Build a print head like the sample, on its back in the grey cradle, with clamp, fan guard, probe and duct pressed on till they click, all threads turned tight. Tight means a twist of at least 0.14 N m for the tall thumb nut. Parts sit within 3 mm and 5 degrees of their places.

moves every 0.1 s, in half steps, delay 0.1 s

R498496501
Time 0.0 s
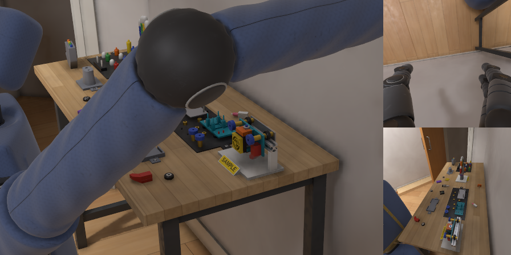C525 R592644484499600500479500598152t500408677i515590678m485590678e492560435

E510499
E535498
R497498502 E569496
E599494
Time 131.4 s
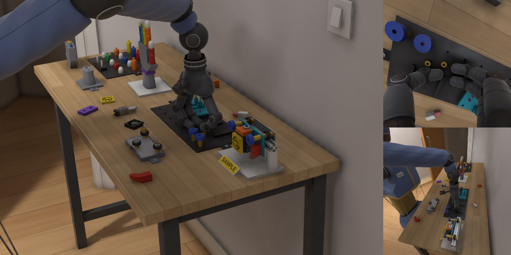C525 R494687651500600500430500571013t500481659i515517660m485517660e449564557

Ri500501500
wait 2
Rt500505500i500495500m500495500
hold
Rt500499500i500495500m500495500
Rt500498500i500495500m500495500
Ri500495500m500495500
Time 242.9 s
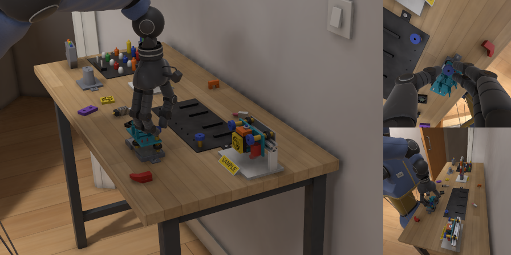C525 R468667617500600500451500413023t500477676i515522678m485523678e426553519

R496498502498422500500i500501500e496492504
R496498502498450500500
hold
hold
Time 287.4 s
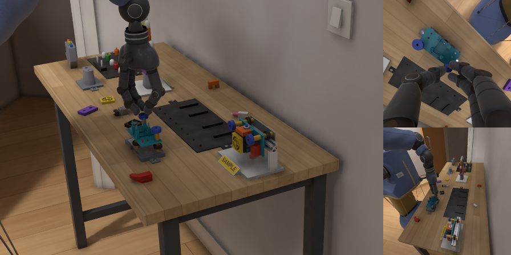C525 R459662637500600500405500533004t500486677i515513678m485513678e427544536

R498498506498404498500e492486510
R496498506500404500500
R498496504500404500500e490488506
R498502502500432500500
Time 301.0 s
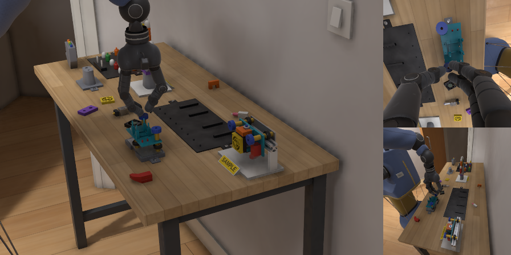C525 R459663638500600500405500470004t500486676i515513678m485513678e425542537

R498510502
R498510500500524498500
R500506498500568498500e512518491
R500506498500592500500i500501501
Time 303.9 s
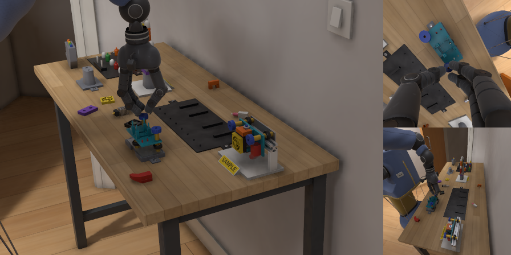C525 R459663637500600499400500506004t500486676i515513678m485512678e426543537

R496496504500404498500e488486505
R496502504500432498500
R498510504
R500510500500524500500
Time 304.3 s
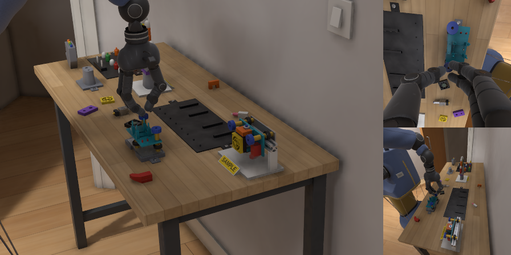C525 R459663638500600500412500452004t500486676i515513678m485512678e424540538

R500506498500568500500e512518491
R500506498502592500500
R500504498502598500500i500503502e515522485
R498502498500598500500
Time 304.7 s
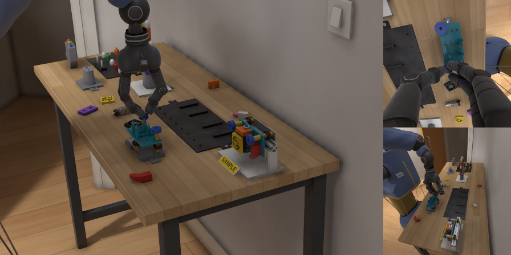C525 R459664638500600500401500490003t500486676i515509676m485514678e426543537

R496502500500600500500i500507503m500497500e514520491
R496502500500600500500i500508503m500497499
R494502498500598500500i500509504m500497499e513522487
R494502500500598500500i500510504m500497499
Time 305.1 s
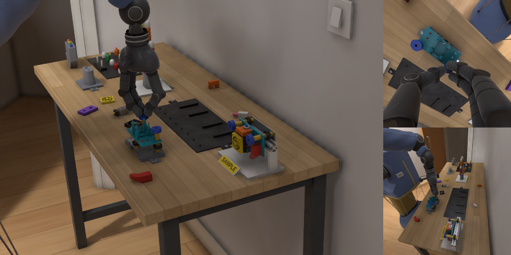C525 R459664637500600499425500566002t500486676i515508676m485514679e429547535

R494502500500600500500i500511505e513520489
R494500500500588500500i500512505m500496499
R496494500500550500500i500513505
R496490502500506500500i500513505m500495498
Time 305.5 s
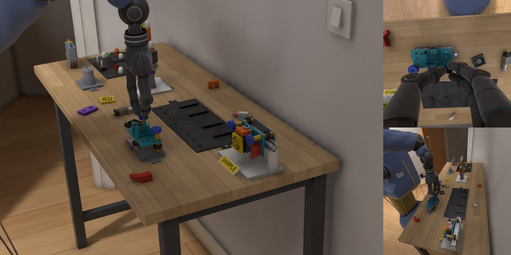C525 R459664637500600500476500597003t500486676i515509677m485514679e431549534

R498490502500456500500i500511504e492490500
R500494502500420500500i500501500m500499499e490486504
R500496504500406500500i500494497m500502500
R500498504500404498500i500492497e494490504
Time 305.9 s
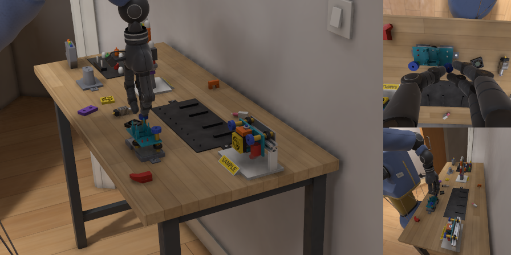C525 R459662637500600500444500583006t500486676i515520681m485510677e429547534

R500498502500402498500m500502501
R500496504500402500500e492486508
R500498504498404500500
R498498506500404498500e490486510
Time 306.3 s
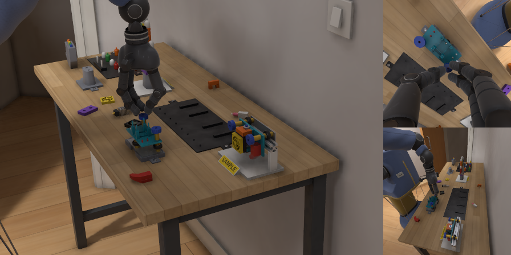C525 R459663637500600500405500532004t500486676i515513678m485513678e427544536

R498498506500404498500
R498496504500404500500
R498502504500432500500e496496506
R498510502
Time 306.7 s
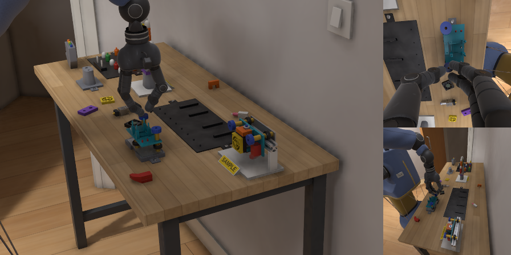C525 R459663638500600500408500461004t500486676i515513678m485513678e425541538

R496510500500524500500
R498506498500568500500e514518491
R500506498500592500500
R500506498500600500500e517522489
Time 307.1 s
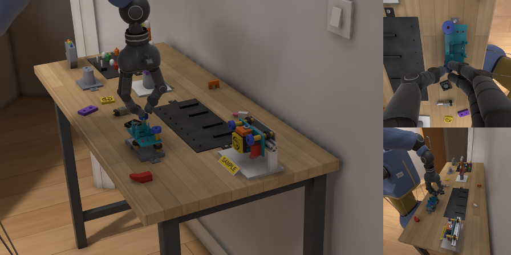C525 R459664638500600500402500480003t500486676i515511677m485512678e426543537

R498506498500600500500i500502501
R498506498500598498500i500503501e515522489
R498506498500598498500
R496506498500600500500e514520491
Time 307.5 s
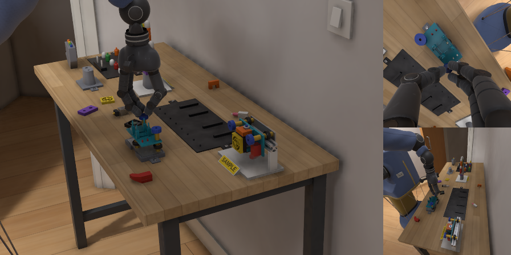C525 R459664637500600500410500543003t500486676i515511677m485512677e428546535

R496506498500600502500i500504502m500501501
R494504500500600500500e512518495
R494502498498588500500
R496496500498550500500
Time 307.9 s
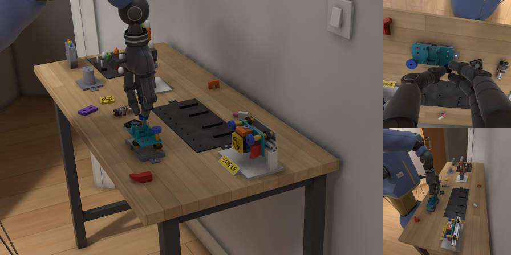C525 R459664637500600501462500592003t500486676i515511677m485512678e430549533

R498492502498504500500i500504502m500500501
R498492502500456500500e494492502
R498494502500420500500i500499500m500499500e490488502
R500496502500406500500i500498499
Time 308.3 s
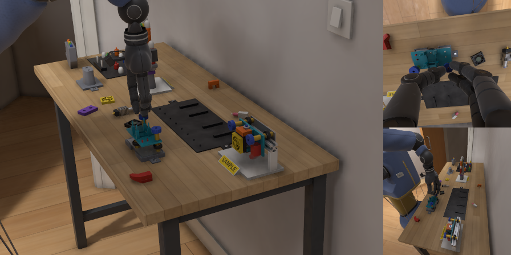C525 R459663637500600500468500595005t500486676i515515679m485514679e430548534

R502496504498404500500m500499499e494490508
R500498504498404498500
R498498504500404498500e490486506
R498498504500404500500
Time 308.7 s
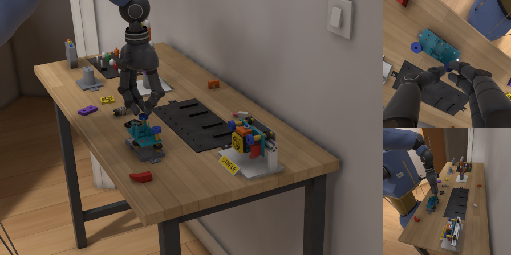C525 R459663637500600500413500550004t500486676i515513679m485512678e428546535

R500496504500404500500e492486508
R500498506500402500500
R498498504500404498500e490488508
R496504504500434498500
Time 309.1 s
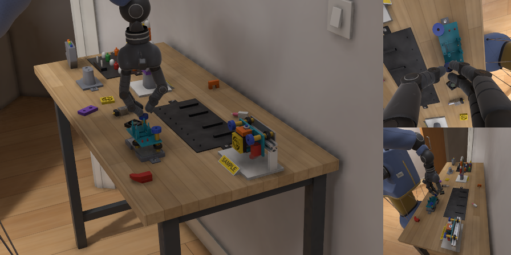C525 R459663638500600500405500470004t500486676i515513679m485512678e425541538

R496508502500474500500
R498508500500522500500
R500506498500568500500e514518493
R500506498500592500500
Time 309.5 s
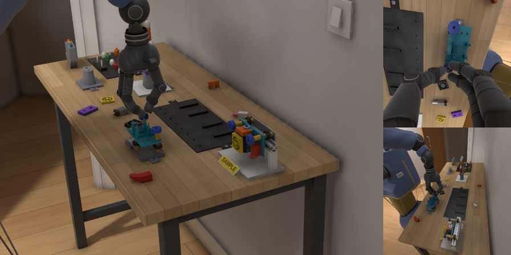C525 R459664638500600500410500457003t500486676i515512678m485512678e425541538

R500504498500598500500e517522487
R498504500500600500500
R496502500500600500500i500505503e513522487
R496502500500598498500i500507503m500497499
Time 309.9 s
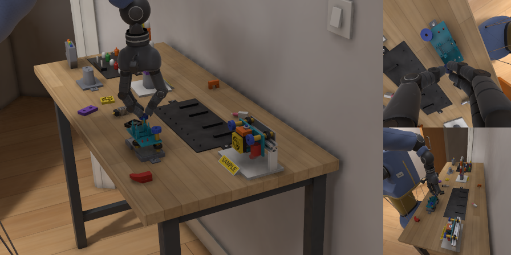C525 R459664637500600499403500526003t500486676i515508676m485515679e428545536

R496502498500600498500i500508504e513520487
R496502500502600500500i500509504m500496499
R496502500502600500500i500510505e513520489
R496502500500588500500i500511505m500496499
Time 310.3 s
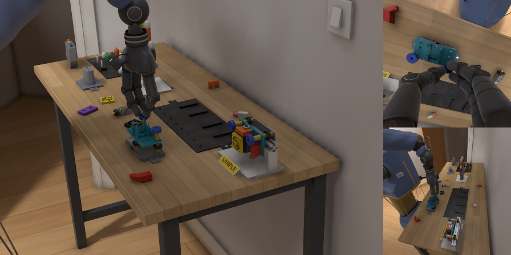C525 R459664637500600500445500584002t500486676i515508676m485514679e430548534

R496504500500550500500
R496504502i500512504m500495498
Ri500513505m500495498
Rm500494498
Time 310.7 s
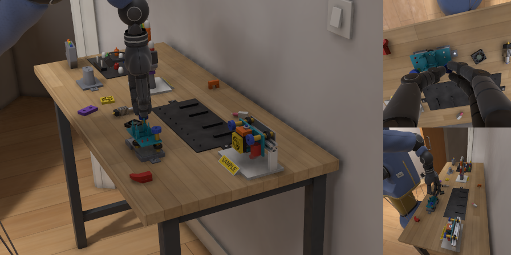C525 R459664637500600500482500598003t500486676i515509677m485514679e431550533

Ri500514505m500494497
Ri500515505
R496502500i500516505m500494497
R496494500m500494497
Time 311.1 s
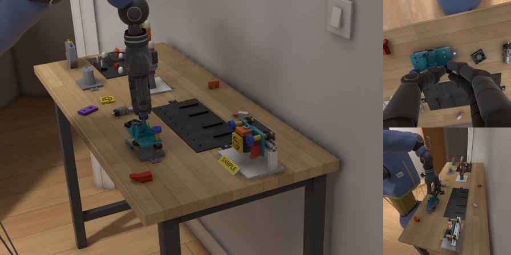C525 R459664637500600500482500598003t500486676i515509677m485514679e431550533

R496490502498490500500i500515505m500493497
R498492502498454500500i500511504m500496499e494490504
R500496502500420500500i500494498m500502501e490486504
R500498502500406500500i500489497m500504502
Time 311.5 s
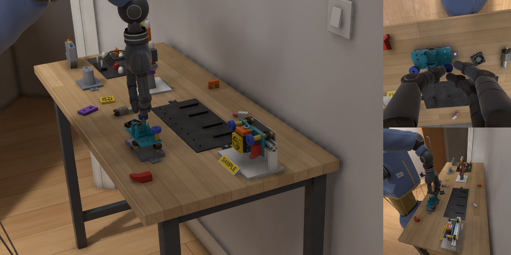C525 R459663637500600500460500592008t500486676i515525682m485508676e429548534

R502498504500404498500i500490497e492490506
R502496504500404498500
R500496504500404500500i500497499e492488506
R498498504498404500500m500501500
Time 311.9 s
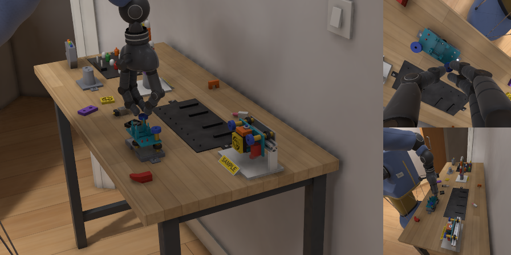C525 R459663637500600500409500542004t500486676i515514679m485512678e427545536

R498498506500402498500e492486508
R498498506500402498500
R496496502500406500500e490488508
R496502504500434500500
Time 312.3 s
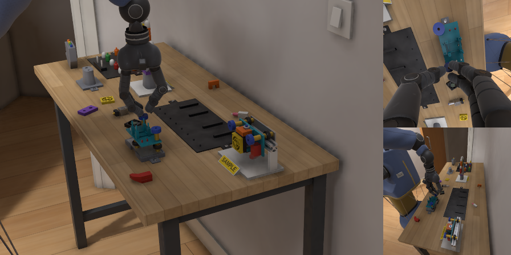C525 R459663638500600500402500478004t500486676i515513678m485512678e426542537

R498510502
R500510500500522500500
R500506498500568500500e514518493
R500506498500592500500i500502501
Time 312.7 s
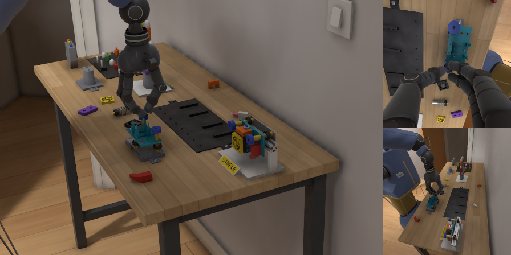C525 R459664638500600500410500457003t500486676i515511677m485512678e425541538

R498506498500598500500m500500501e515522489
R498506498500600500500i500503501
R498506498500600498500e515522489
R498506498500600498500i500504502
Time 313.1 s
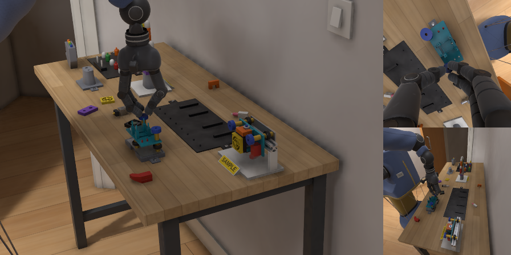C525 R459664637500600500403500526003t500486676i515510677m485513677e428545536

R496506498500600500500i500504502e514520493
R496506498500598500500i500505502
R496506500500598500500e512518495
R494504500500588500500
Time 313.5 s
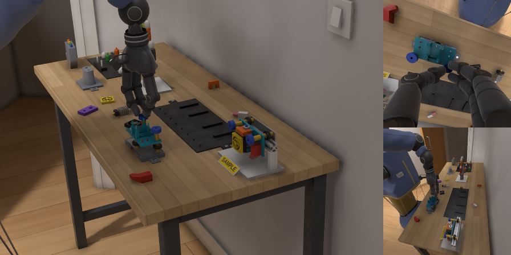C525 R459664637500600500445500584003t500486676i515511677m485512678e430548534

R496496500498552500500i500506503m500500502
R498492500498506500500m500500502
R498492502498454500500m500500501e496492502
R498494502500418500500m500500499e492488504
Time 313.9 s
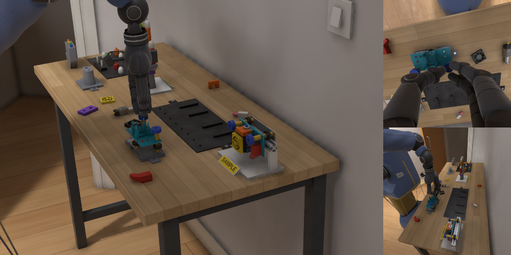C525 R459663636500600500480500598005t500486676i515515679m485513679e430549533

R500496504500406500500i500498499
R500498504498404500500i500497498e494490508
R500498504498404500500i500497498
R500496504500404500500i500498499e490486506
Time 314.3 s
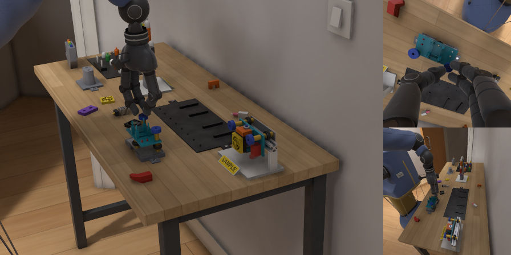C525 R459663637500600499418500557004t500486676i515514679m485513678e428546536

R500498504500404500500
R498498504500404498500e492486508
R498498506500404498500
R498496504500404500500e490488508
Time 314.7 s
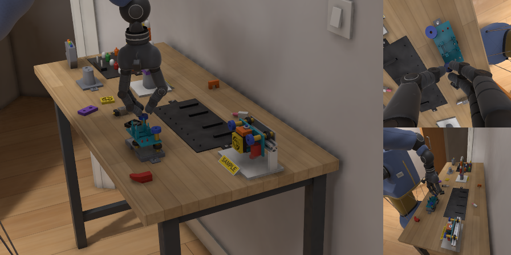C525 R459663638500600500400500497004t500486676i515513678m485513678e426543537

R498504504500432500500
R496510502
R498510500500524500500
R500506498500568500500e514518493
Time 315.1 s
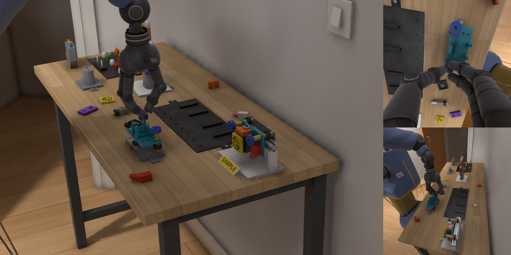C525 R459664638500600500413500451003t500486676i515512678m485512678e425541538

R500506498500592500500
R498506498500598500500e515522489
R498506498500600498500i500502501
R498506498500600498500e514520491
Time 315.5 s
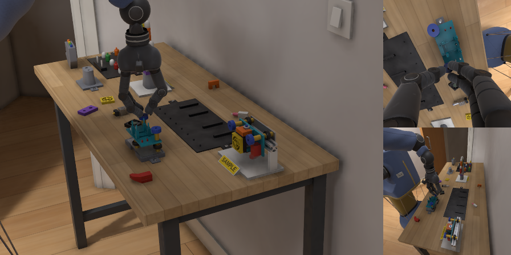C525 R459664637499600500400499507003t500486676i515511677m485512677e427544536

R498506498500600500500i500503502
R496506498500600500500m500501501e514522491
R496506498500600500500i500504502
R496506500500598500500e514520493
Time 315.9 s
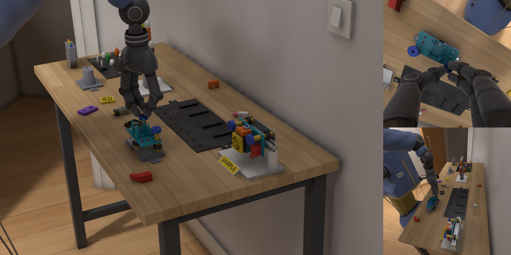C525 R459664637500600500431500573003t500486676i515511677m485512677e429547534

R496504500498586500500i500505503m500502502
R496496500498550500500
R496492502500506500500
R498492502500456500500i500505502e492492502
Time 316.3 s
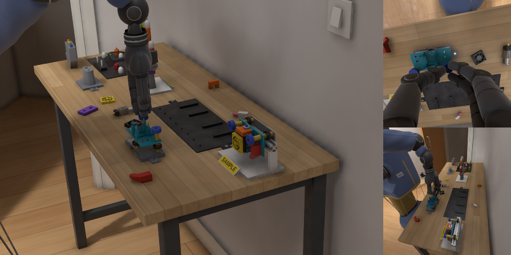C525 R459663637500600500481500598004t500486676i515513679m485513679e431550533

R500494502498420500500i500502500m500499499e490486506
R500496504498406500500i500498499
R500498504500404500500i500497498e494488506
R500498502500404500500
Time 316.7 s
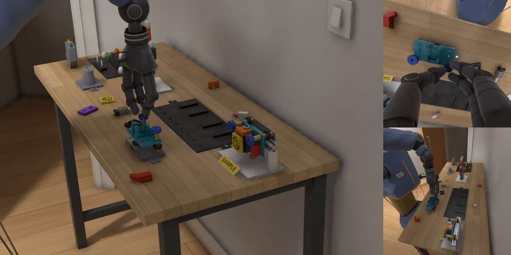C525 R459663637500600500436500577005t500486676i515515680m485513678e429547535

R500496504500404498500e490488506
R500498504500402498500
R498498504500404500500e492486508
R498496506500404500500
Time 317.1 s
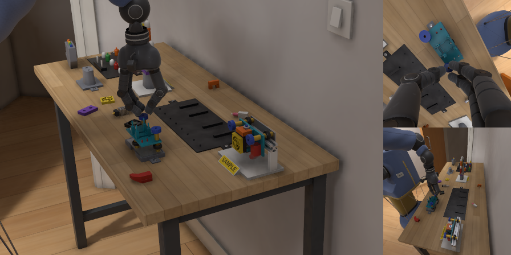C525 R459663637500600500400500506004t500486676i515513678m485512678e426543537

R496498506500404498500
R496504504500432498500e494494506
R498510500
R498508500500524500500
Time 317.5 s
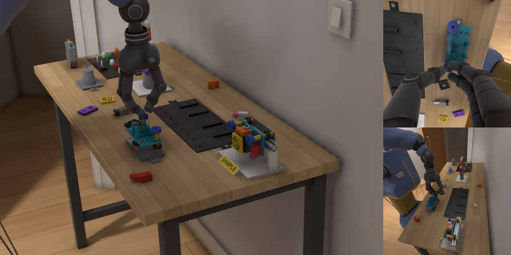C525 R459663638500600500412500453004t500486676i515513678m485512678e425541538

R500506498500568500500
R500506498500592500500e516522491
R500506498500598500500
R498506498500600500500i500502501e514522491
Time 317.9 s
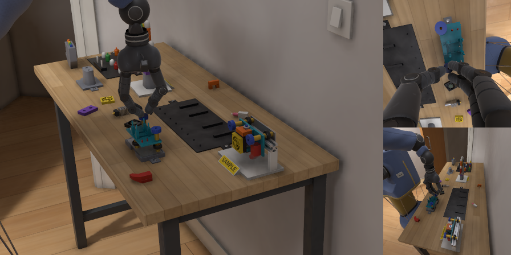C525 R459664637500600500400500499003t500486676i515511677m485512677e427544536

R498506498500600500500m500501501
R498506498500600500500i500503502e514520491
R496506498500598500500
R496506498498600500500e514520493
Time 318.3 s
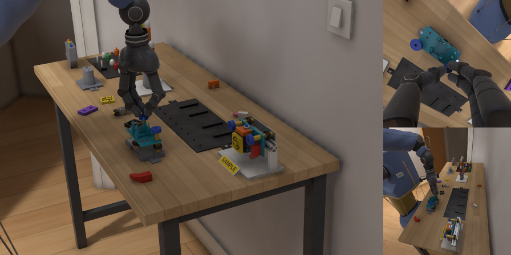C525 R459664637500600500419500559003t500486676i515511677m485512677e429546535

R496506498498600500500i500504502
R494506500500588500500m500501502e512518495
R496506500500550500500i500505503
hold
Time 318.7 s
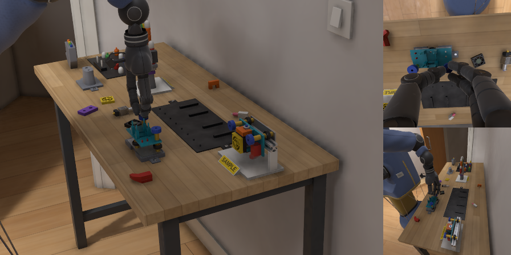C525 R459664637500600500476500597003t500486676i515511677m485512678e430550533

R496506500498504500500i500505502
Ri500506502
hold
R496504500
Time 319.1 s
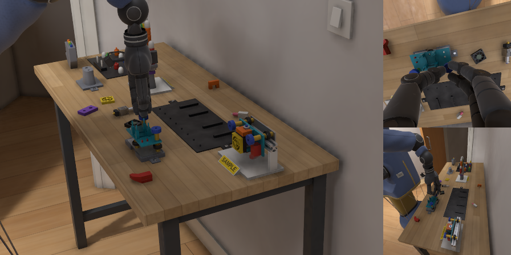C525 R459664637500600500482500598003t500486676i515511678m485512678e430549533

R496496500i500506502
R498490502498490500500
R498492504500454500500m500501500
R498494504500420500500i500498499m500499499e492490504
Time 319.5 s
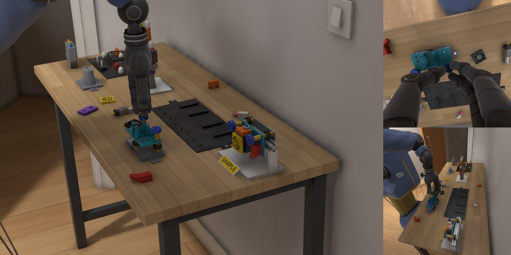C525 R459663637500600500475500597006t500486676i515517680m485513679e430549533

R500496502498406500500i500496499
R500496504498402500500i500496498e492486508
R500498504500404500500
R500498504500404500500e492488504
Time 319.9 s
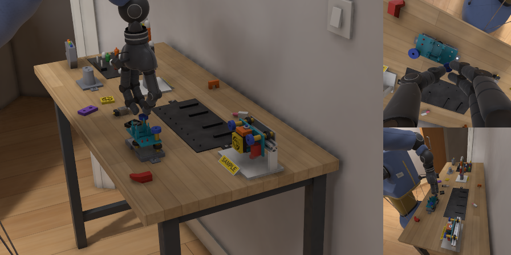C525 R459663637500600500418500557004t500486676i515513678m485513678e428545535

R500498502500402498500
R498496504500404498500e490486508
R498498506500404500500
R498498504498404500500e492486510
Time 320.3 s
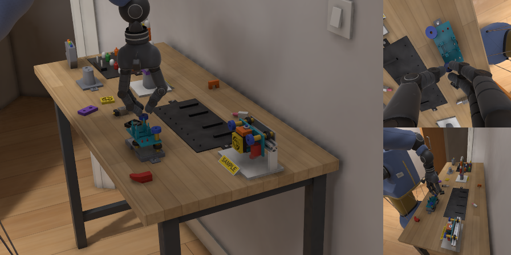C525 R459663637500600500400500497004t500486676i515512678m485513678e426543537

R498504504500432500500
R496510502
R498510498500524498500
R500504498500568498500e510514492
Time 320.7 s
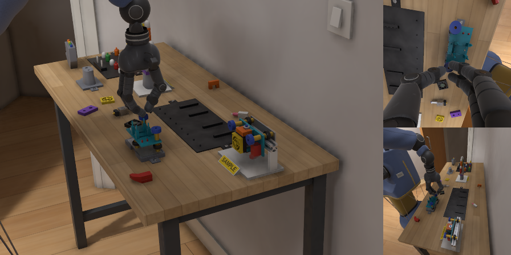C525 R459664638500600500412500453003t500486676i515512677m485512678e425542538

R500504498500592500500
R500504498500598500500i500501501e514520491
R500504498500598500500
R498504498500600500500e514520491
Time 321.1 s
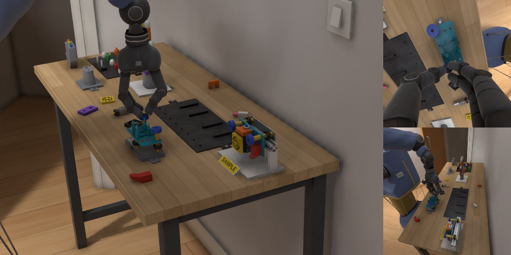C525 R459664637500600500400500508003t500486676i515512677m485512678e427544536

R496504500500600500500
R496504498498600500500e514520493
R496504498498600500500i500503502
R496504500500598500500e512518493
